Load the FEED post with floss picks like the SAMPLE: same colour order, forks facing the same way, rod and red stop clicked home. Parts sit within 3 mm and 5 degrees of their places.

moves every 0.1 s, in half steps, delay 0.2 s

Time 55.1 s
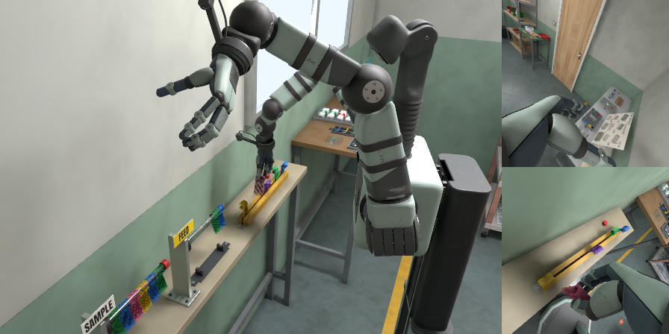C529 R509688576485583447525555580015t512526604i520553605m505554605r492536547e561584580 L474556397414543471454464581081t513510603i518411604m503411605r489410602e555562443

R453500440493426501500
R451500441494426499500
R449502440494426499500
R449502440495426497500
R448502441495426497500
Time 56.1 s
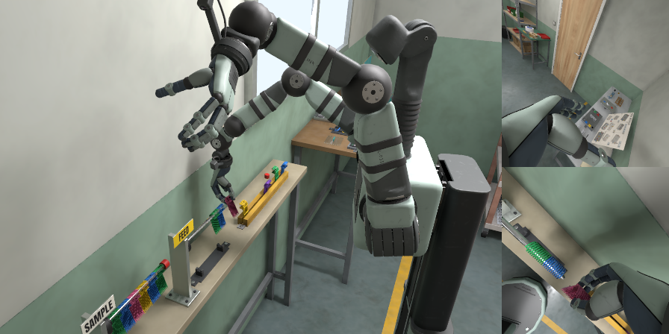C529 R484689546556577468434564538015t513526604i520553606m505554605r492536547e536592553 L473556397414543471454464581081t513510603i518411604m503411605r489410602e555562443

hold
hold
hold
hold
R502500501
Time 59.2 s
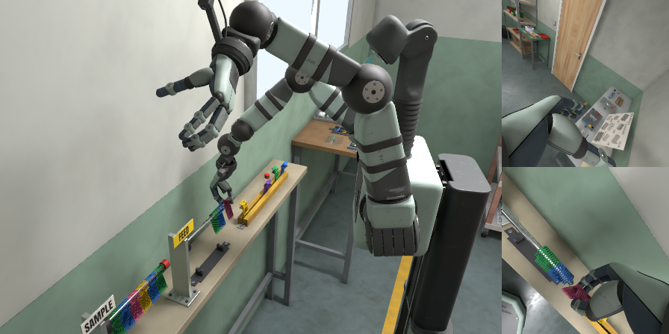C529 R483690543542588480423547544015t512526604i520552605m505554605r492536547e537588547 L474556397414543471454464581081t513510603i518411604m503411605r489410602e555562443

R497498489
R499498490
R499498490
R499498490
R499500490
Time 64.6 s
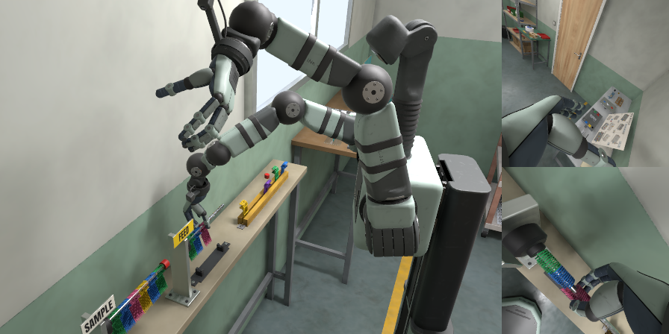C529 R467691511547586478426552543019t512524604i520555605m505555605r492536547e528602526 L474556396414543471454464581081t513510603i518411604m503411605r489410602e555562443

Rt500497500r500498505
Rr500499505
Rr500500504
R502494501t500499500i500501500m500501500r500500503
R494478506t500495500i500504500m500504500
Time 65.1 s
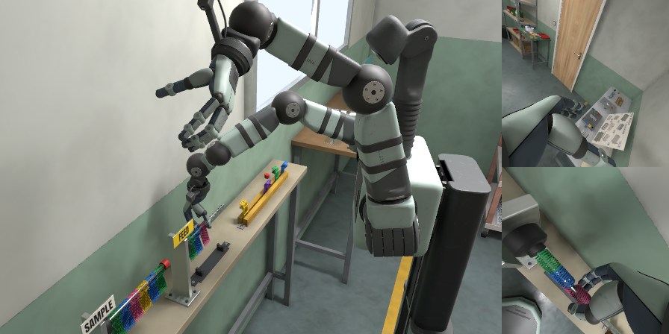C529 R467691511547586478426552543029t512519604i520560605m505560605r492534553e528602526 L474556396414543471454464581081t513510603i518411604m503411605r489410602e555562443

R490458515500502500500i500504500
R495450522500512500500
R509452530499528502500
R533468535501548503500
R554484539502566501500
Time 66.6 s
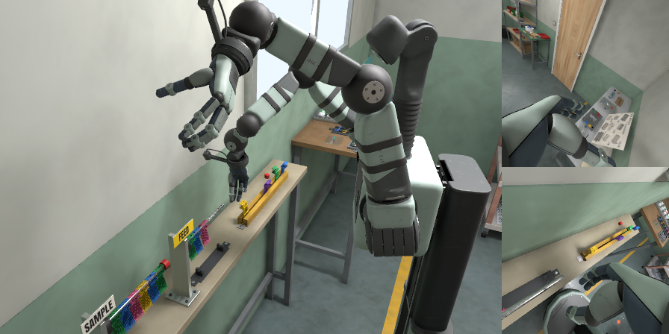C529 R490682536487588454531548582038t512514604i520564605m505564605r492534555e540586554 L474556397414543471454464581081t513510603i518411604m503411605r489410602e555562443

R529522550503572499500
R525524550503572499500
R519528552504574497500
R517530553502574496500
R511532554501574498500
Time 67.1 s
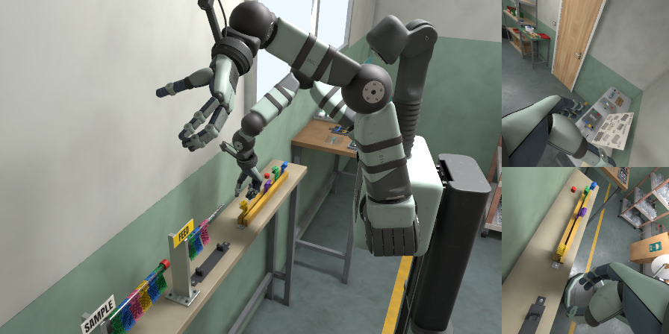C529 R497688551462589475577545544038t512514604i520564605m505564605r492534555e543591567 L474556397414543471454464581081t513510603i518411604m503411605r489410602e555562443

R508534555501574498500
R507536557501574498500
R506536556501572498500
R503530548501560498500
R501522535501544498500
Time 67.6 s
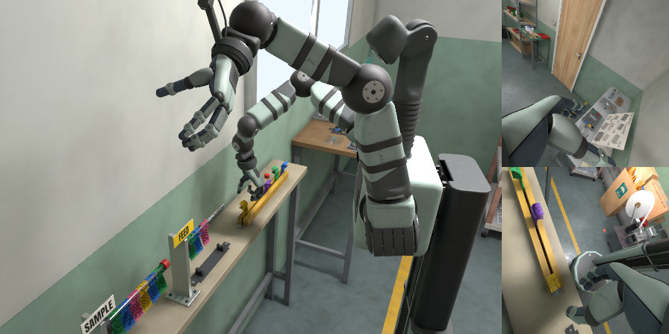C529 R499698567458590506589543483038t512514604i520564605m505564605r492534555e544601578 L474556397414543471454464581081t513510603i518411604m503411605r489410602e555562443

R502510517501524498500
hold
hold
R502498496
hold
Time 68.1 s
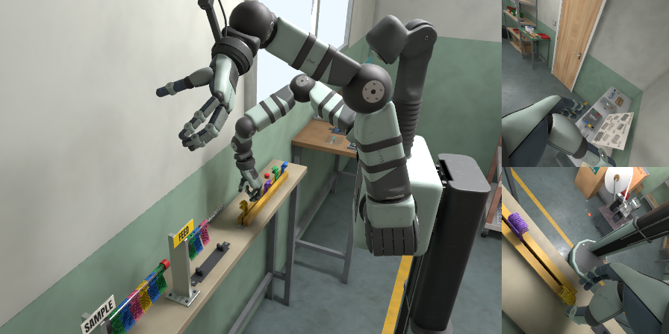C529 R499702574463591518582541460038t512514604i520564605m505564605r492534555e545607583 L474556397414543471454464581081t513510603i518411604m503411605r489410602e555562443

hold
R502500496
R500498496
R500498496
hold
hold
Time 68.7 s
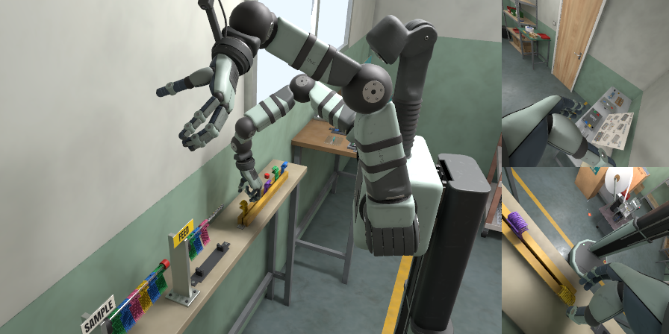C529 R499702574463591518582541460038t512514604i520564605m505564605r492534555e544607582 L474556397414543471454464581081t513510603i518411604m503411605r489410602e555562443

hold
R499514502
R495530504499500502500
R495538504
R495536504t500503500i500498500m500498500
R495530502i500499500m500499500
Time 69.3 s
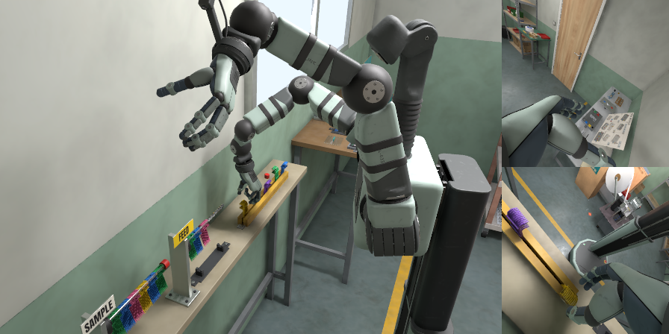C529 R498705574462591517582542460038t512514604i520564605m505564605r492534555e543609582 L474556397414543471454464581081t513510603i518411604m503411605r489410602e555562443

R497524501502500501500t501507499i500497499m500497499r500500499
R500514500t500502500i500498500m500498500r500500501
Rt500503500i500498500r499500500
Rt500499500i500500501r500500501
Rt500502500i500499500m500499500
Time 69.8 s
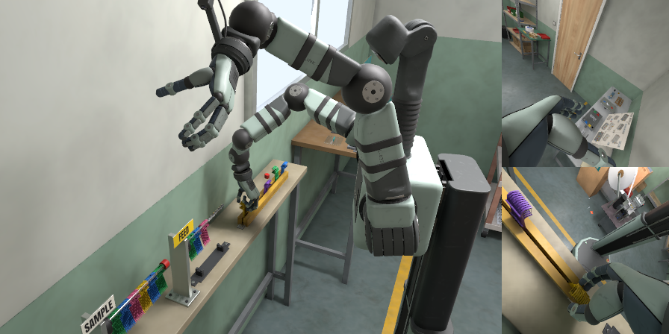C529 R497713575462591518581542460030t513519604i520562605m505562605r492534555e540614581 L474556397414543471454464581081t513510603i518411604m503411605r489410602e555562443

Rt500506499i500496499m500497499r500500498
Rt500502500i500496499m500497500r500501500
Rt500503500i500495500m500496500r500500501
Rt500502501m500496501r500500501
Ri500496500m500496500
Rt500498500i500501500m500495500
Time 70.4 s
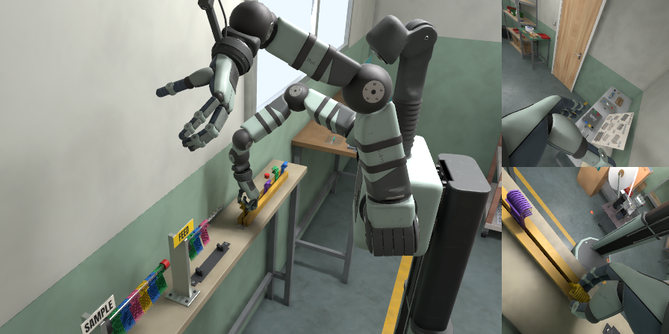C529 R497713575462591518581542460023t513522604i520557605m505558605r492534555e541614581 L474556397414543471454464581081t513510603i518411604m503411605r489410602e555562443

Rt500503499i500499500m500499500
Rt501508498i499497499m500498499r500500498
Rt501513497i499494499m500497498
Rm500495498r500500497
Ri499493499m500494498
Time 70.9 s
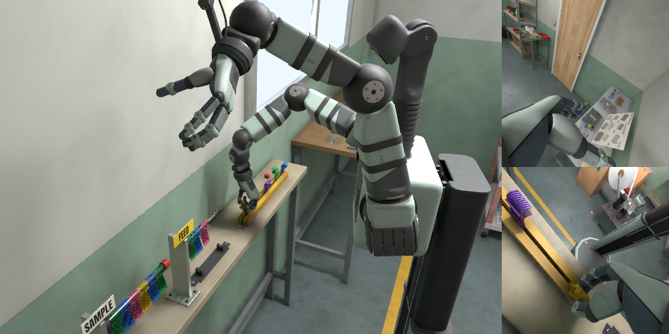C529 R497713575462591518581542460020t513523604i520556605m505556606r492534555e541614581 L474556397414543471454464581081t513510603i518411604m503411605r489410602e555562443

Ri499493498r500500498
Rr500500498
Rr500500498
R500494500
R500476500r500500498
R500456496499498502500
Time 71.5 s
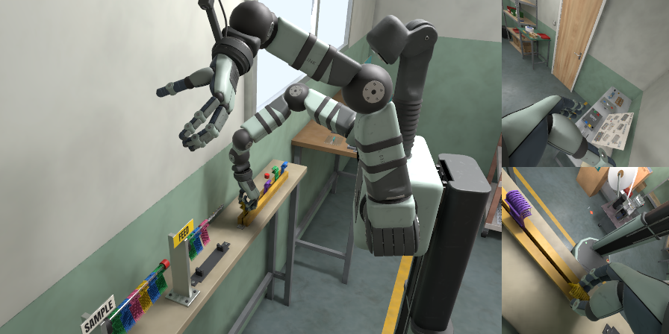C529 R497713575462591518582542460018t513525604i520555605m506556605r492534551e541614581 L474556397414543471454464581081t513510603i518411604m503411605r489410602e555562443

R495442481499486502500
R490438465502468501500r500501498
R490442449502450501500
R491450442502436501500
R502466451500430500500
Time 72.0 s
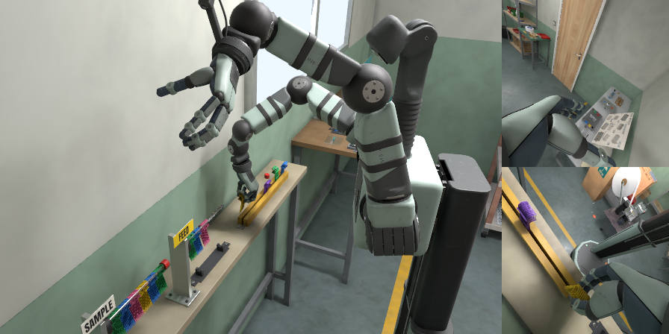C529 R495701570459590511587543474016t513526604i519554605m506554605r492535548e541604577 L474556397414543471454464581081t513510603i518411604m503411605r489410602e555562443

R512480466500428500500i500495499r500501499
R515488474500426500500
R514490475502426501500
R511490476501426503500
R508490477499428502500e505482487
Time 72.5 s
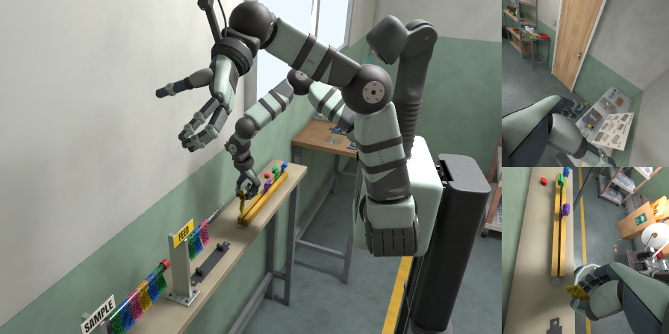C529 R496694559459590485586543528016t513526604i520554605m506554605r492536547e541596570 L474556397414543471454464581081t513510603i518411604m503411605r489410602e555562443

R504490477500428500500e503486486
R500492479500426500500e501484482
R495492481499426502500
R492492482497426501500
R489494483498428499500
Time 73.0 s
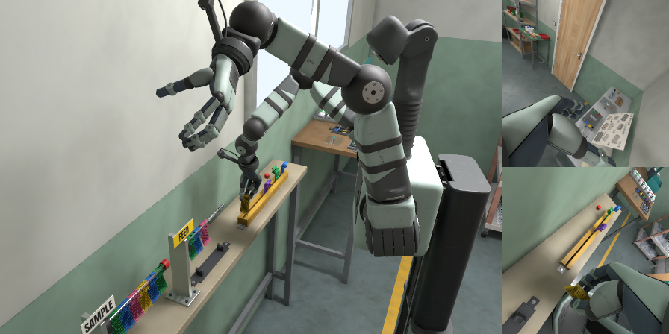C529 R497691551480590460541545580016t513526604i520554605m506554605r492536547e543589564 L474556397414543471454464581081t513510603i518411604m503411605r489410602e555562443

R485494485500428500500
R481496485499426502500
R478496486499426502500
R475496488500426500500
R472496489501426498500
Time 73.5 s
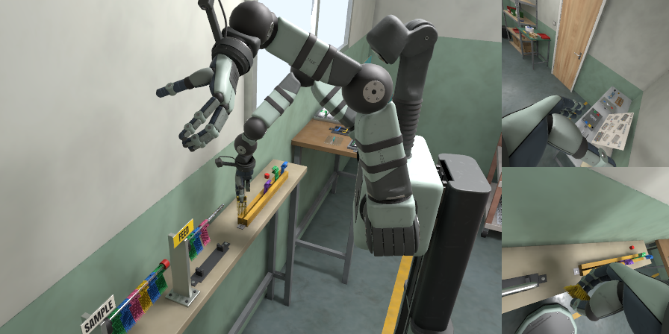C529 R494690547507589455486546588016t513526604i520554605m506554605r492536547e542587561 L474556397414543471454464581081t513510603i518411604m503411605r489410602e555562443

R469498490501428498500
R467500489502430496500
R472500489502440496500
R479498493501456498500
R490498497503476499500
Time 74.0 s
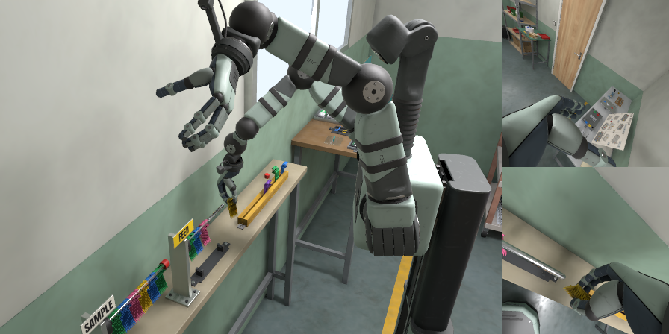C529 R486690544538588473431547555016t513526604i520554605m506554605r492536547e538588553 L474556397414543471454464581081t513510603i518411604m503411605r489410602e555562443

hold
R503498499500498500500
hold
hold
hold
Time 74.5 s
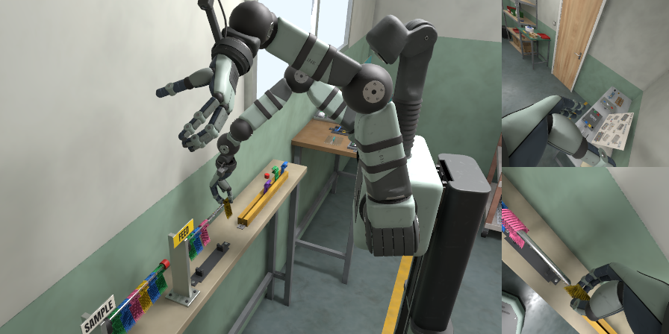C529 R483690544542588480423547544016t513526604i520554605m506554605r492536547e537589552 L474556397414543471454464581081t513510603i518411604m503411605r489410602e555562443

hold
R501498498495498497500
R498498495489496491500
R498498492488494489500
R498498492490496492500
R498500492496498495500
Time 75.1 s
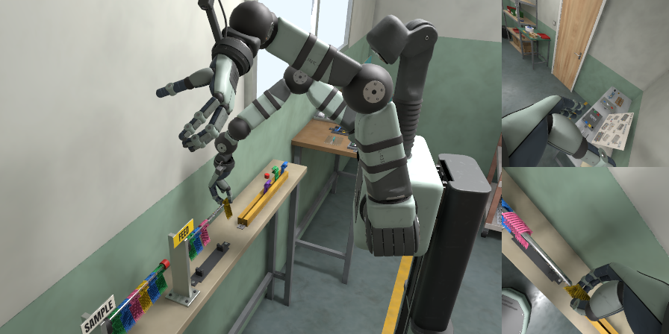C529 R483689543547585475425553539016t513526604i520554605m506554605r492536547e536591553 L474556397414543471454464581081t513510603i518411604m503411605r489410602e555562443

R497498489
R498498487
R499498490
R498498492
R498498492
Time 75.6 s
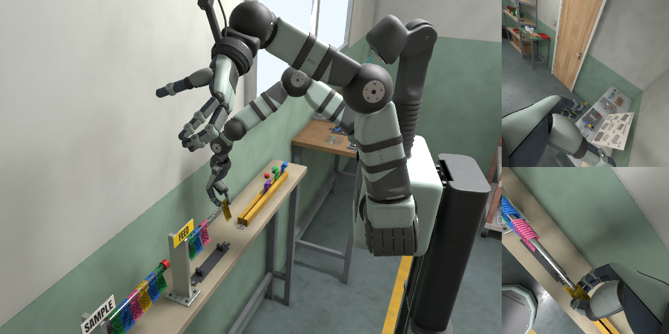C529 R482689540549583474426556537016t513526604i520554605m506554605r492536547e535592552 L474556397414543471454464581081t513510603i518411604m503411605r489410602e555562443

R497500489
R497500489
R499500490499500497500
R499498490497500496500
R498498492497500496500
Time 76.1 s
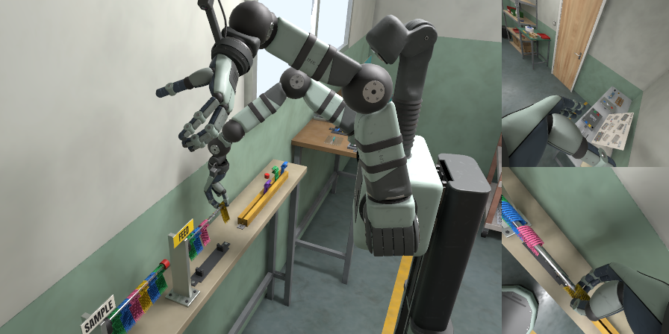C529 R480689538550583474426556537016t513526604i520554605m506554605r492536547e534593550 L474556397414543471454464581081t513510603i518411604m503411605r489410602e555562443

R498498492497500496500
R498500492
R498500492499500497500
R499498490
R497498489
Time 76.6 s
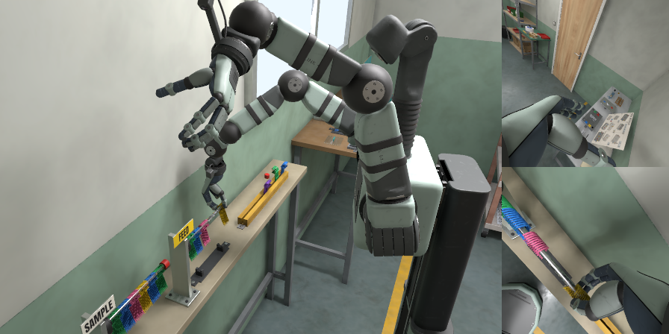C529 R479690535552581473428559536016t513526604i520554605m506554605r492536547e533594549 L474556397414543471454464581081t513510603i518411604m503411605r489410602e555562443

R499498490
R498498492t499509498
R499498493
hold
hold
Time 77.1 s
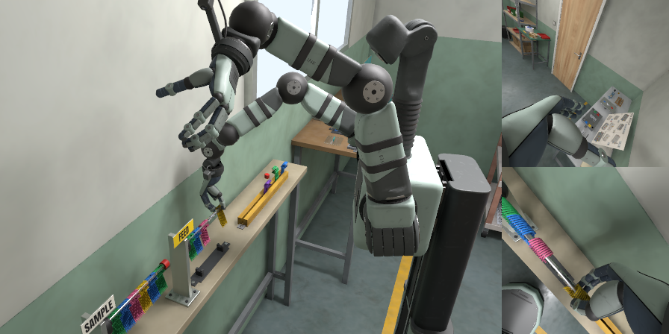C529 R478689533553580473428560536016t512526604i520554605m506554605r492536547e532596547 L474556397414543471454464581081t513510603i518411604m503411605r489410602e555562443

hold
hold
hold
Rt502509497
R504498502
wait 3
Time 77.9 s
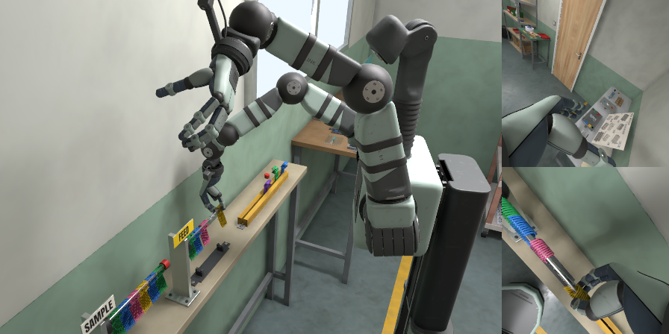C529 R478689533553580473428560536016t513526604i520554605m506554605r492536547e532595547 L474556397414543471454464581081t513510603i518411604m503411605r489410602e555562443

R502502501
R504504502
R504504502
R501504503t501506499i500496499m499496499
Rt500502500i500499500m500499500
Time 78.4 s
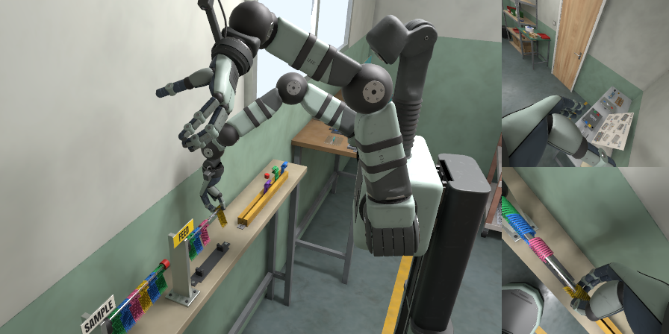C529 R478690533553580473428560536016t513526604i520554605m506554605r492536547e532596547 L474556397414543471454464581081t513510603i518411604m503411605r489410602e555562443

Rt500499500i500501500m500501500
hold
Ri500501500m500501500
Rt500499500i500501500m500501500
Rt500497500i500503500m500503500
Rt500495500i500505500m500505500r500499502
Rt500495500m500504500r500498505
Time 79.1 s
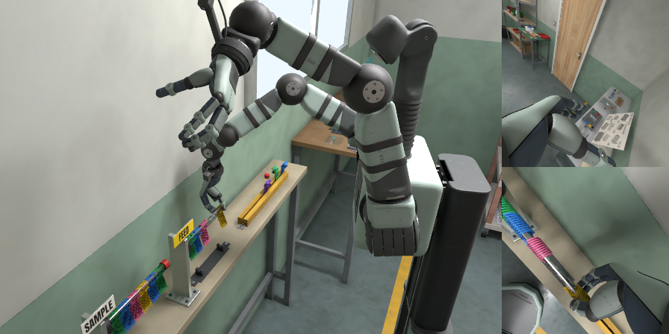C529 R478691533553580473428560536019t512524604i520555605m505556605r492536547e531596547 L474556397414543471454464581081t513510603i518411604m503411605r489410602e555562443

Rr500498505
R502496501r500499505
R494478506t500496500i500504500m500504500r500500504
R486458513t500495500r500500503
R486450525501500503500r500500502
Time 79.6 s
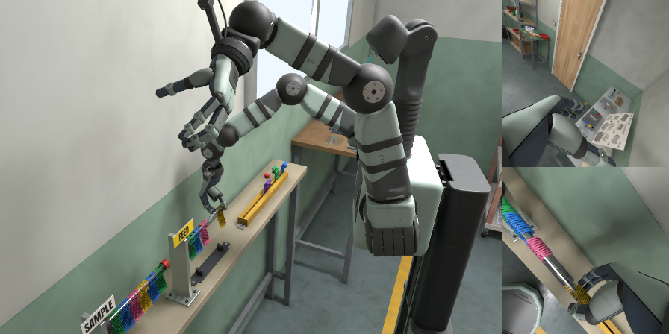C529 R478690533553580473428560536029t512519604i520560605m506560605r492534552e531596547 L474556397414543471454464581081t513510603i518411604m503411605r489410602e555562443

R498450537503500506500
R522466560507500513500
R547484581508500518500
R561494588509500521500
R563498589511500522500
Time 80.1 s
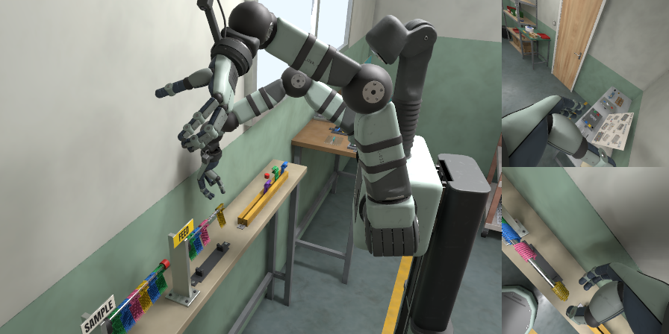C529 R478679545547585476424553538038t512514604i520564605m506564605r492534555e540587553 L473556396414543471454464581081t513510603i518411604m503411605r489410602e556562443

R559500588512498520500
R558500585512498520500
R558502585512500520500e565488561
R559504588512500520500e566496562
R559506588511500522500
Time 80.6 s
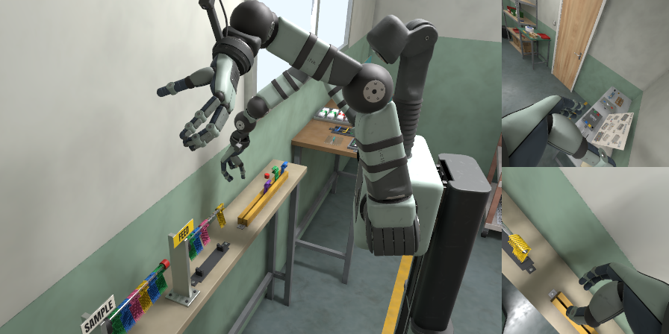C529 R493680569529594485415533541038t512514604i520564605m506564605r492534555e557579570 L474556397414543471454464581081t513510603i518411604m503411605r489410602e555562443

R560508586511500522500
R560512586512500520500
R558514585512500520500
R556518584512500520500
R556522581512500520500e557522534
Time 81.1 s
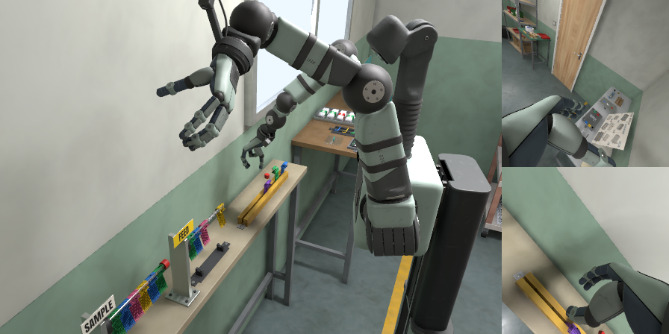C529 R508683594509599495411511544038t512514604i520564605m506564605r492534555e578582586 L474556397414543471454464581081t513510603i518411604m503411605r489410602e555562443

R557524582512500520500e534512517
R557524582512500520500e517512514
R557528582512500520500e505522519
R557530582509500521500e497534526
R557530582509500521500e492546532
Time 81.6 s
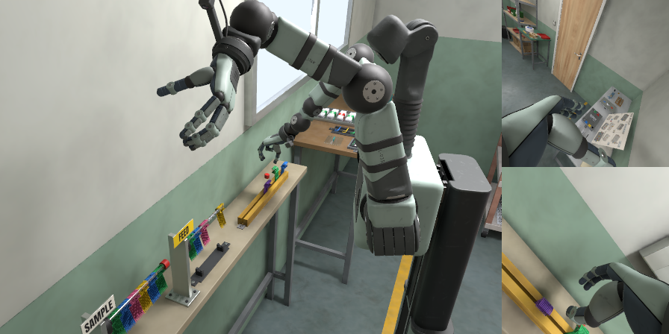C529 R523689618490599505411488543038t512514604i520564605m506564605r492534555e588587592 L474556397414543471454464581081t513510603i518411604m503411605r489410602e555562443

R556532581511500522500e489560537
R554532580511500522500e498572540
R551530576510500519500e513578539
R542524560509500516500e517570532
R531516540507500513500e520554522
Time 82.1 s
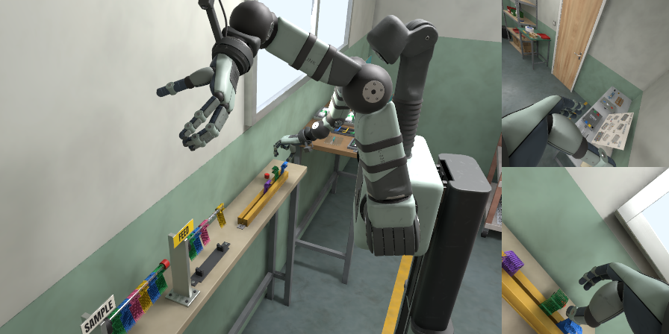C529 R536698639473595513414470542038t512514604i520564605m506564605r492534555e587599600 L474556397414543471454464581081t513510603i518411604m503411605r489410602e555562443

R516508520
hold
hold
hold
hold
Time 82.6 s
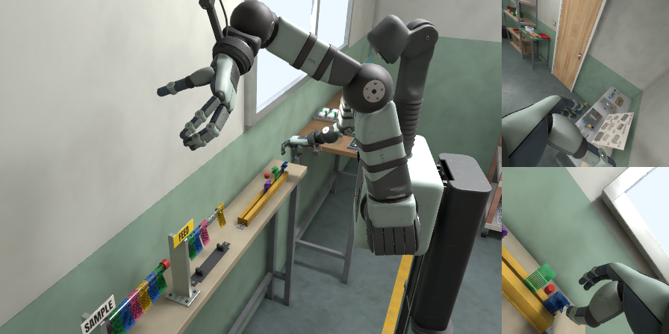C529 R543702649465592518417460540038t512514604i520564605m506564605r492534555e590611605 L474556397414543471454464581081t513510603i518411604m503411605r489410602e555562443

hold
hold
R502496496
R500496496502500501500
hold
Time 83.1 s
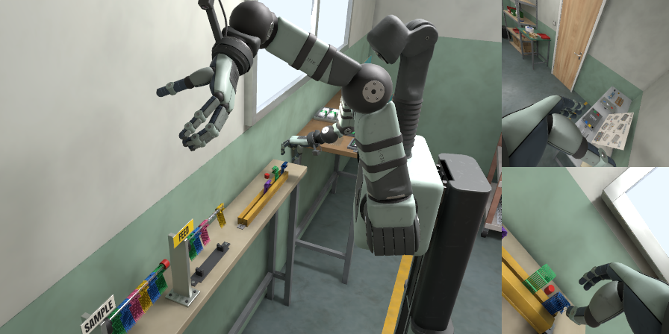C529 R543702649465592518417460540038t512514604i520564605m506564605r492534555e590610605 L474556397414543471454464581081t513510603i518411604m503411605r489410602e555562443

hold
hold
R498514499
R493530501499500502500
R493536501
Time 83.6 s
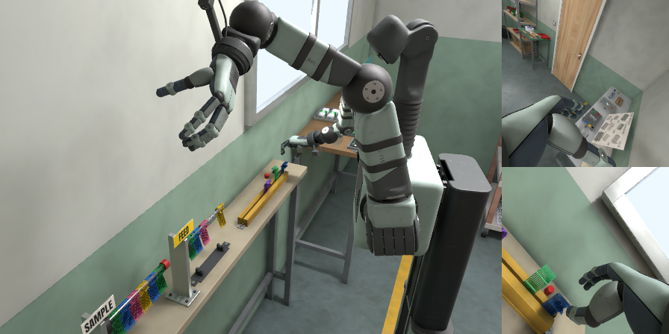C529 R542702649464592518417460540038t512514604i520564605m506564605r492534555e591612605 L474556397414543471454464581081t513510603i518411604m503411605r489410602e555562443

R495534502t500502500i500498500m500498500
R495530502i499499500m500499500
R496524500t501506500i499497500m500497500r500500499
R499512497t500502500i500498500r500500501
Rt500503500i500498500r500501500
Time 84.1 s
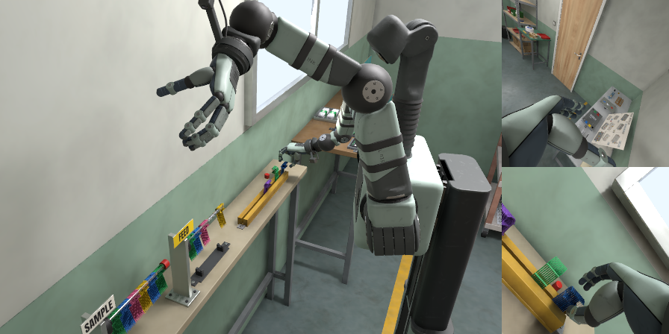C529 R540711650464591518418459540035t512515604i520563605m506563605r492534555e594619607 L474556397414543471454464581081t513510603i518411604m503411605r489410602e555562443

R501498498t500499500r500500501
Rt500500501i500498500m500499500
Rt500504500i500495500m500495500
Ri500495500
Rt500506500i500495500m500495500
Ri500495500m500495500
